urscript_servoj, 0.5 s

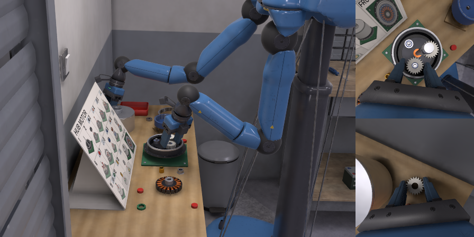R joints 10 34 65 15 -83 136, 692 -263 19, 30 22 -93, 57 -82 -1, 44. L joints -4 -6 131 17 -109 139, 411 130 77, 24 -29 -93, -80 -60 -1, 50. Torso joints 632. Base. Camera 434 1633 838, -3 -91 -41, -100 2 3
servoj([0.1730, 0.5928, 1.1299, 0.2701, -1.4543, 2.3656]) # right
rq_move(135) # right
servoj([-0.0748, -0.1098, 2.2949, 0.2933, -1.8987, 2.4255]) # left
rq_move(119) # left
set_torso([0.632])
set_base([0.000, 0.000, 0.0000])

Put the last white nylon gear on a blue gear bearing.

servoj([0.1901, 0.4821, 1.4407, 0.2735, -1.6499, 2.4024]) # right
rq_move(161) # right
servoj([0.0331, -0.1371, 2.3983, 0.2280, -1.9007, 1.6162]) # left
set_base([0.000, 0.000, -0.0003])
